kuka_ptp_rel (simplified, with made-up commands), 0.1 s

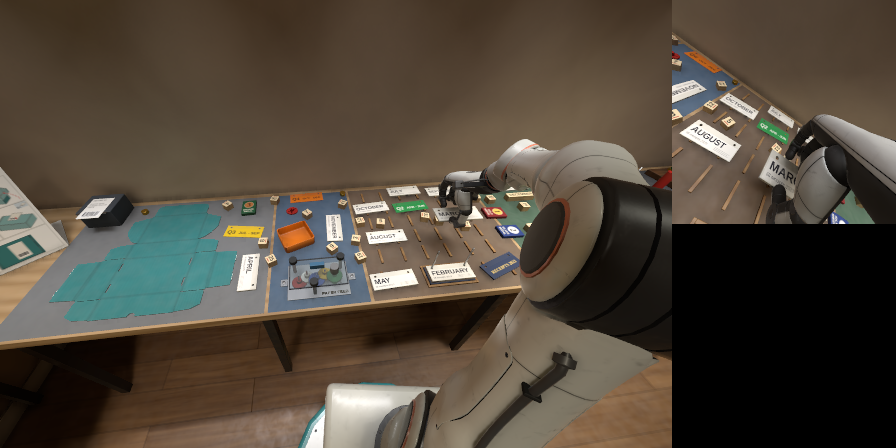R joints 26 7 107 21 44 -65, 620 -171 909, 1 0 -100, 99 11 1, 30, tips 23 31 157, 23 101 157, 9 64 89, -15 61 80, -31 59 73. Torso joints 362. Base. Camera 23 159 1433, 72 2 -69, 3 -100 0

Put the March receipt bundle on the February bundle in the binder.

PTP_REL {A1 2.39, A2 -0.89, A3 0.84, A4 0.69, A5 1.51, A6 -3.17}
GRIP(14.9)
